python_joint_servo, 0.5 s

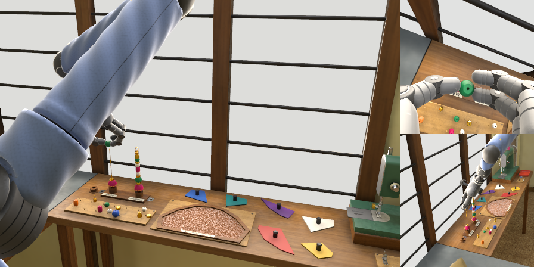R joints 131 20 -125 116 -60 -4 -103, 793 -49 1005, 50 -4 -86, 22 -96 17, 16, tips 0 -21 159, 15 16 159, -15 18 160. Torso joints 572. Camera -345 -691 1493, 91 24 -33, 25 -97 1
arm.servo_j([2.283, 0.341, -2.174, 2.026, -1.047, -0.068, -1.804])
arm.gripper.move(0.016)
arm.move_thumb(0.000, -0.021, 0.159)
arm.move_index(0.015, 0.016, 0.159)
arm.move_middle(-0.015, 0.018, 0.160)
torso.move(0.572)

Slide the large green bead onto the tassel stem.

arm.servo_j([2.270, 0.320, -2.195, 2.028, -1.046, -0.087, -1.795])
arm.gripper.move(0.012)
arm.move_thumb(0.000, -0.020, 0.158)
arm.move_middle(-0.015, 0.013, 0.159)
